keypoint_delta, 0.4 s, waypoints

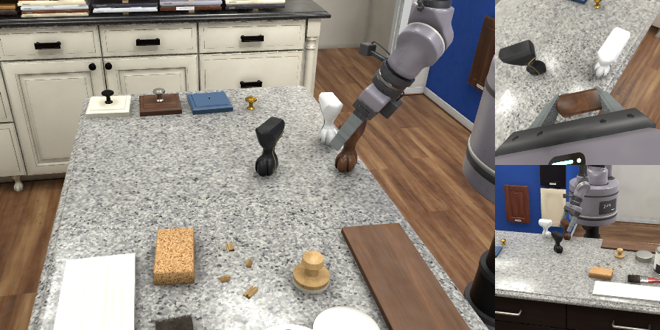R 221 485 946, -39 88 26, 56 0 83, 77. Camera 563, 1 51 86, 100 -2 0

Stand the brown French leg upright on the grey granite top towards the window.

R500501500493501490507500510
